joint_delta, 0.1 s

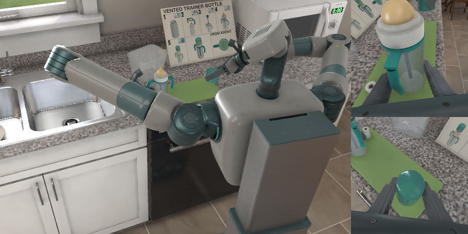R joints 91 44 -94 126 -125 53 51, 616 -53 103, 51 50 -70, 70 -72 0, 53. L joints -60 127 26 116 -133 -17 35, 591 191 49, 35 -79 -50, -91 -41 0, 61. Torso joints 693. Base. Camera -729 523 1008, 75 -23 -62, -27 -96 3

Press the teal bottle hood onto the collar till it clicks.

R577436520470609514469490 L512502493502499498507490 T494 B500500500
